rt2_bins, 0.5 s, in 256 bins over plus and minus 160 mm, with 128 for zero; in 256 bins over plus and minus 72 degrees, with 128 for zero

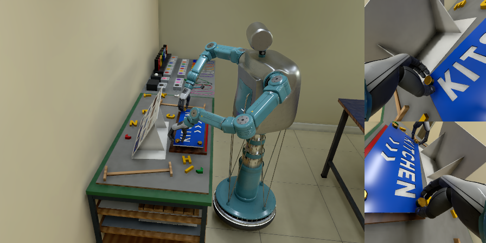R 434 -260 900, 2 2 -100, 75 66 3, 36, tips 15 21 125, 24 72 126, 7 72 126. L 549 114 899, 3 -1 -100, -91 41 -3, 35, tips 15 -22 125, 24 -72 125, 6 -72 125. Base. Camera 811 1461 1820, -18 -85 -50, -98 19 2

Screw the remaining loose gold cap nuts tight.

0 129 128 128 128 128 181 160 128 128 128 128 128 128 128 128 128 128 128 128 128 128 176 162 128 128 128 128 128 128 128 128 128 128 128 128
